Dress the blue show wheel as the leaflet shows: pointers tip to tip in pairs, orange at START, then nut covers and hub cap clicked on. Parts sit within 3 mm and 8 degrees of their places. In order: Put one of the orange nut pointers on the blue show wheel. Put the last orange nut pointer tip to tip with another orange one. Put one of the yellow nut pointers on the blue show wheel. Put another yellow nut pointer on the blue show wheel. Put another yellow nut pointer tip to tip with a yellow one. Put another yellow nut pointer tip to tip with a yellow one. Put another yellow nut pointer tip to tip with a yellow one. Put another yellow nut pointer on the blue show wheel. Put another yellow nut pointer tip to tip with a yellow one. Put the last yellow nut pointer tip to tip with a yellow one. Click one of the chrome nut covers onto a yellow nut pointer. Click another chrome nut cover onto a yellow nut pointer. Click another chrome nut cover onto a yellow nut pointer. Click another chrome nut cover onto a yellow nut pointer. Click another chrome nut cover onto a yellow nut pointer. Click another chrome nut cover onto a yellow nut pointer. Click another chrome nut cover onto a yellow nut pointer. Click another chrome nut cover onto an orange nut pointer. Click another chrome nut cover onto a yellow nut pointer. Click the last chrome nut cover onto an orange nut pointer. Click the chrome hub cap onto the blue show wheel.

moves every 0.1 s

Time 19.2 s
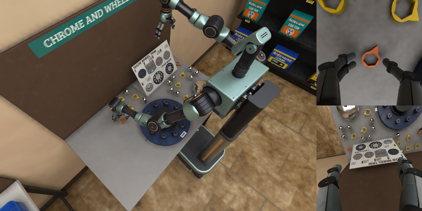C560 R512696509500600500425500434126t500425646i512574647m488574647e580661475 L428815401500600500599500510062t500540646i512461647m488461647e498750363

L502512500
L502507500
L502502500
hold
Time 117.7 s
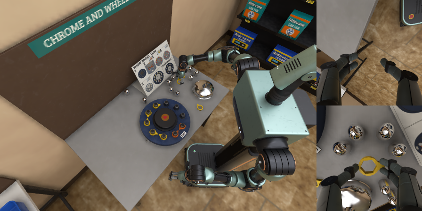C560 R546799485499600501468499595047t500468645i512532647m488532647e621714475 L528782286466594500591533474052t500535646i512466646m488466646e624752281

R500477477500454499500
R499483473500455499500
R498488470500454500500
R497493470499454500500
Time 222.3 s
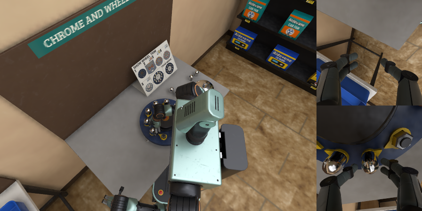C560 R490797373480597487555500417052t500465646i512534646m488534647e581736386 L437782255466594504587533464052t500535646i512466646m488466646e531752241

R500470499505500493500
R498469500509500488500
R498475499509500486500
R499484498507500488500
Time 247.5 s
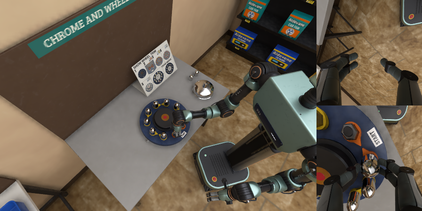C560 R531798369500600500532500405036t500473645i512528647m488525646e608748389 L581782261467594491594533497052t500535646i512466646m488466646e674752281

R501514501
R501513501
R501512501
R501511501t500516495i500485496m500489497
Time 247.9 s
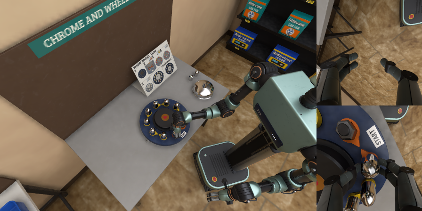C560 R531803369500600499532500405036t500474645i512527646m488525646e608748389 L581782261466594491594533497052t500535646i512466646m488466646e674752281

Rt500518494i500484495m500487496
R501502502t500521493i500483496m500485496
R501494502t500522492i500482495
R501494502t500523492i500481495m500483495
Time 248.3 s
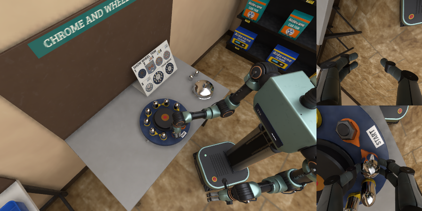C560 R531802369500600500532499405035t500474645i512528646m488525646e608748389 L581782261467594492594533497052t500535646i512466646m488466646e674752281

R501494501t500522492
Rt500521492
Rt500520493m500483495
Rt500515495i500486496m500487496
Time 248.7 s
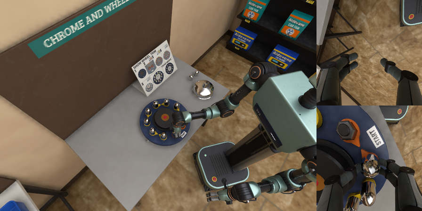C560 R531802369500600500532499405035t500474645i512528646m488526646e608748389 L581782261467594491594533497052t500535646i512466646m488466646e674752281

Rt500505499i500495499m500496499
Rt500499500i500501500m500501500
Rt500498500i500502500m500502500
Rt500497500i500503500m500503500
Rt500496500i500503500m500503500
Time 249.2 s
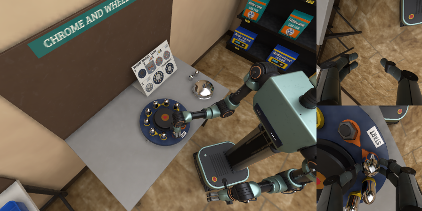C560 R531801369500600500532500405041t500472645i512531647m488529647e608748389 L581782261467594491594533497052t500535646i512466646m488466646e674752281

Rt500494500i500505500m500506500
Rt500494500i500503500
hold
hold
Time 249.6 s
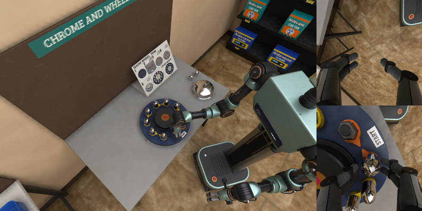C560 R531801369500600500532500405052t500465645i512534647m488534647e608748389 L581782261467594491594533497052t500535646i512466646m488466646e674752281

hold
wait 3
R501497501
R501489501
R501481500
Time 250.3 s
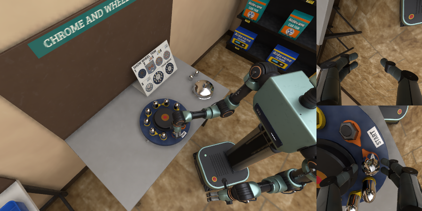C560 R531800369500600500532500405053t500465645i512534647m488534647e608748389 L581782261467594491594533497052t500535646i512466646m488466646e674752281

R501472500
R501468500
R501473500
R501480500
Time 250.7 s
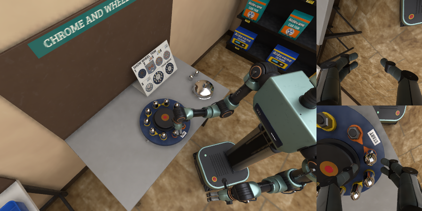C560 R531788369500600500532500405053t500465645i512534647m488534647e607747388 L581782261467594491594533497052t500535646i512466646m488466646e674752281

R501490500
R501496500501500500500
hold
hold
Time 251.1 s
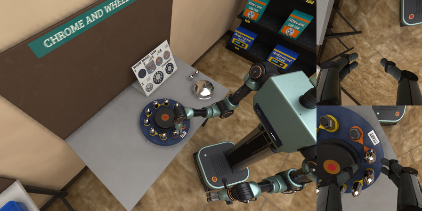C560 R531785369500600500532500405053t500465645i512534647m488534647e606747387 L581782261467594491594533497052t500535646i512466646m488466646e674752281

B500500499
B500500489
B500501473
B501501456
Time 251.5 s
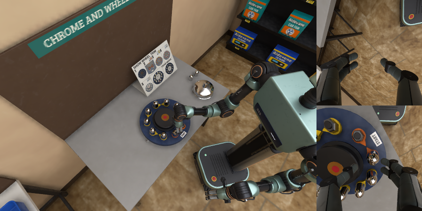C560 R532785373500600501528501404053t500465645i512534647m488535647e608747389 L578782264466594493594533494052t500535646i512466646m488466646e672752281

B501502445
B500502442
B500502446
B500501458
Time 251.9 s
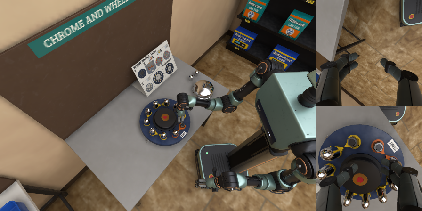C560 R538785394500600500512500401053t500465645i512534647m488535647e615747397 L565782279466594498592533479052t500535646i512466646m488466646e661752280

B500500477
hold
hold
R501499501 B500500500
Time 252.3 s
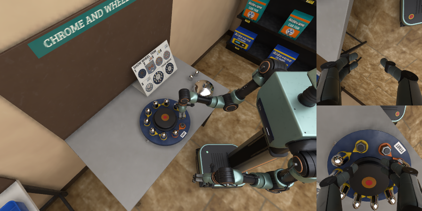C560 R540785399500600500508500400053t500465645i512534647m488535647e617747399 L563782283466594500591533475052t500535646i512466646m488466646e658752280

R505499511500501500500
R509500525500503500500
R514501540500505500500
R518502552500506500500
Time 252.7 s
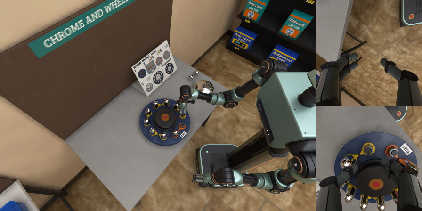C560 R543786409500600501504501400053t500465645i512534647m488535647e620748409 L563782283466594500591533475052t500535646i512466646m488466646e658752280

R520502560500506500500
R520501560499506500500
R520501560499507500500
R520501560500507500500
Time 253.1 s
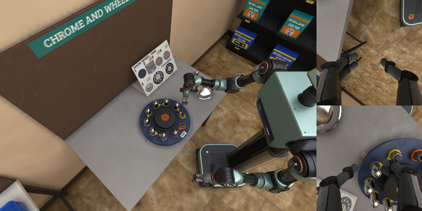C560 R552787435500600500495500400053t500465645i512534647m488535647e630745436 L563782283466594500591533475052t500535646i512466646m488466646e658752280

R520501560500506500500
R520501559500506500500
R520501559500507500500
R520501559500507500500
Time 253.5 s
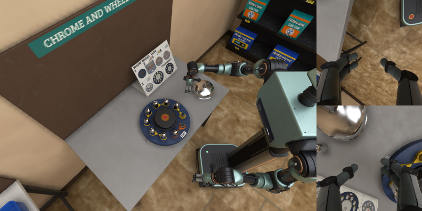C560 R560788461500600500485500401053t500465645i512534647m488535647e639731461 L563782283466594500591533475052t500535646i512466646m488466646e658752280

R519502558500506501500
R520502559500506501500
R520503559500507500500
R519505558501507500500
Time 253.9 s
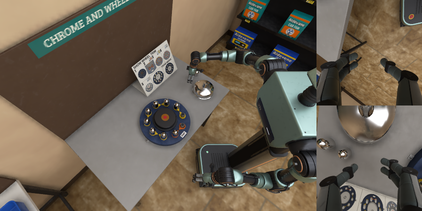C560 R568789487500600500475500403053t500465645i512534647m488535647e645715474 L563782284465594500591533475052t500535646i512466646m488466646e658752280

R517508551501506500500
R514510540500504500500
R509513524500503500500
R505515510
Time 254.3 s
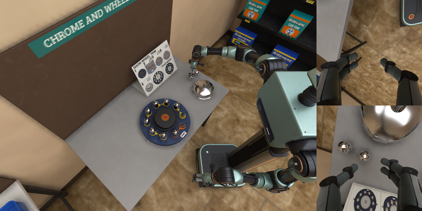C560 R574794505500600499468499405053t500465645i512534647m488535647e644713475 L563782284466594500591533475052t500535646i512466646m488466646e658752280

R502510502
hold
hold
hold
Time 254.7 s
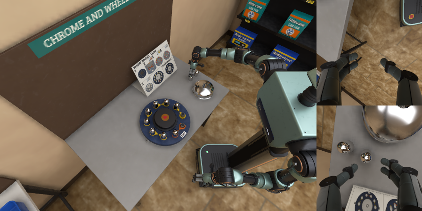C560 R574797505500600500468500405053t500465645i512534647m488535647e643715474 L563782283466594500591533475052t500535646i512466646m488466646e658752280

hold
hold
R501498498
hold
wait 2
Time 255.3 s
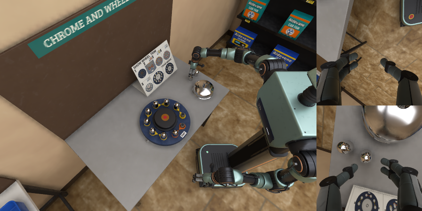C560 R574797505500600500468500405053t500465645i512534647m488535647e643715474 L563782284466594500591533475052t500535646i512466646m488466646e658752280

R503502504
R505507507
R504515506
R502523502
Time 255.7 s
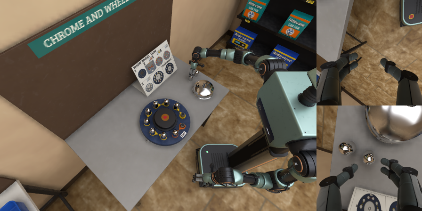C560 R575801508500600500468500405053t500465645i512534647m488535647e642717472 L563782284466594500591533475052t500535646i512466646m488466646e658752280

R501529500
R500530499
R501523499
R501513499t500504500i500496500m500496500
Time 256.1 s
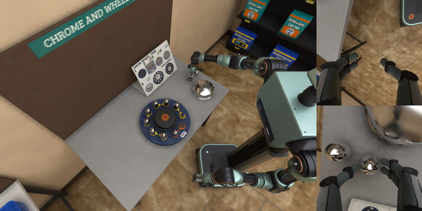C560 R575813508500600499468500405053t500465645i512534647m488535647e636724466 L563782284466594500591533475052t500535646i512466646m488466646e658752280

Rt500511500i500489500m500489500
R501500499t500507499i500495499m500495499
Rt500502500i500498500m500498500
Rt500505499i500496499m500496499
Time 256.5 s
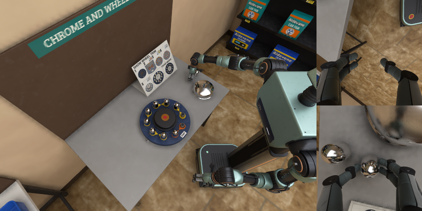C560 R575814508500600500468500405041t500471645i512529647m488529646e635725466 L563782284465594500591533475052t500535646i512466646m488466646e658752280

Rt500515496i500487497m500488497
Rt500525491i500480494m500480494
Rt500526490i500479494m500479494
R501496499t500526490
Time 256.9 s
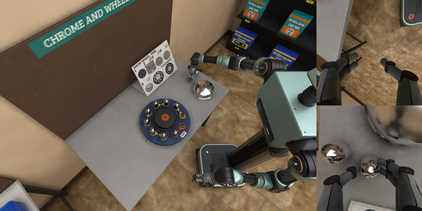C560 R575814508500600500468500405036t500474645i512526646m488527646e635725465 L563782284466594500591533475052t500535646i512466646m488466646e658752280

R501486499
R500472497500498501500t500525491
R498457487500495500500t500524491
R495450474500493500500
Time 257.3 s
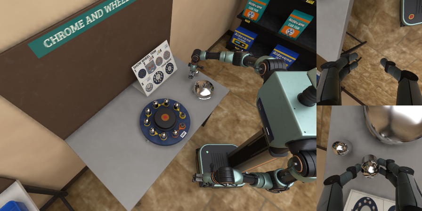C560 R574801504500600500473500404036t500474645i512526646m488527646e642719471 L563782284466594500591533475052t500535646i512466646m488466646e658752280

R491456458500492500500t500523491i500481494m500481494
R488467445500492500500
R485480438499491500500t500523492m500482495
R483488436499491500500
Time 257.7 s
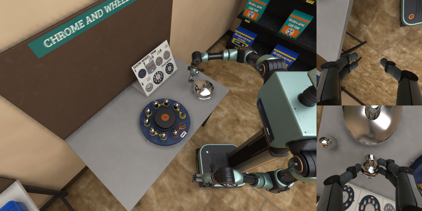C560 R568789481500600501485501401036t500474645i512526646m488527646e647714474 L563782283466594500591533475052t500535646i512466646m488466646e658752280

R483495435499492500500
R484497435500492500500
R484498435500491500500
R484499435500491500500
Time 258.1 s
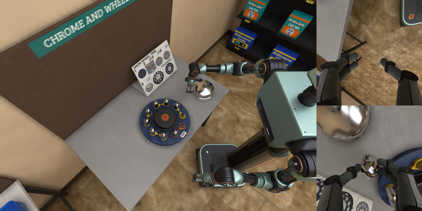C560 R561789453499600501498501400036t500474645i512526646m488527646e641732459 L563782284466594499591533475052t500535646i512466646m488466646e658752280

R484499436500492500500
R484499436500492500500
R484499435500491500500
R484500437500491500500
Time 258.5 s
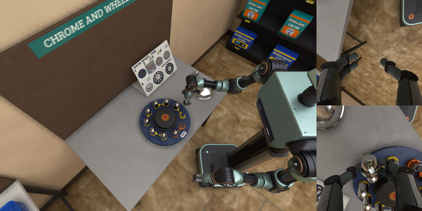C560 R553789426499600500511500401036t500474645i512526646m488527646e632747432 L563782283466594500591533475052t500535646i512466646m488466646e658752280

R486500442500493500500
R488501452500494500500
R492505468500495500500
R496508482
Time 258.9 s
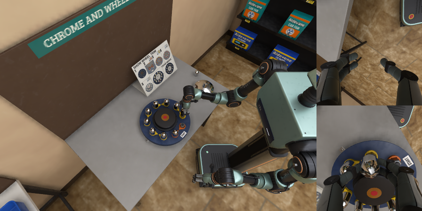C560 R548790408500600501519501402036t500474645i512526646m488527646e626750409 L563782283466594500591533475052t500535646i512466646m488466646e658752280

R500506494
R501502499
hold
hold
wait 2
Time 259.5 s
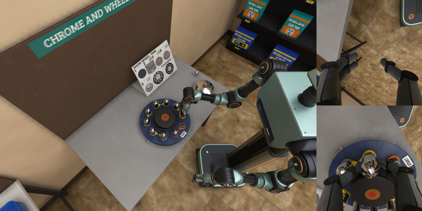C560 R548792407500600500519500402036t500474645i512526646m488527646e626750407 L563782283466594500591533475052t500535646i512466646m488466646e658752280

hold
R501499501
R501500501
hold
hold
